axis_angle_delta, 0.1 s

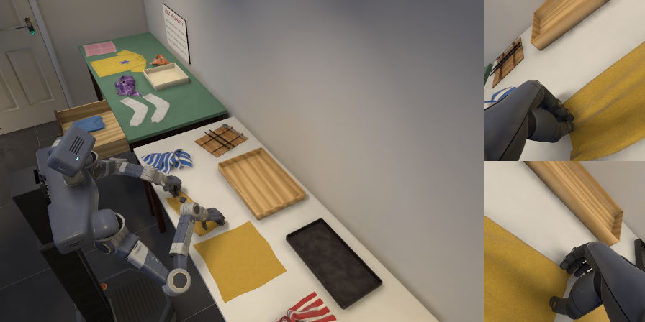R 516 -137 820, 0 0 -100, 98 21 0, 48, tips 15 15 124, 21 78 125, 4 78 125, -13 79 121, -27 81 109. L 444 139 816, 0 0 -100, -98 -19 0, 0, tips 15 -37 126, 21 -50 125, 4 -50 125, -12 -47 122, -27 -49 109. Base. Camera 112 -1120 2159, 38 65 -66, 87 -50 0

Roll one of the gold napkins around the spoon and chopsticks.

right position: 0.1 -0.1 -0.4; gripper: 4.8; thumb: 0.0 0.1 0.0; index: -0.1 0.0 0.1; middle: 0.0 0.0 0.0; ring: 0.0 0.0 0.0; little: 0.0 0.0 0.0
left position: 0.0 0.0 -0.1; rotation: 0.75 0.59 -0.29 0.1; thumb: 0.1 -1.6 -0.5; index: 0.0 0.6 -0.2; middle: 0.0 0.2 -0.1; ring: 0.0 0.0 0.0; little: 0.0 0.0 0.0
base: 0.0 0.0 0.0
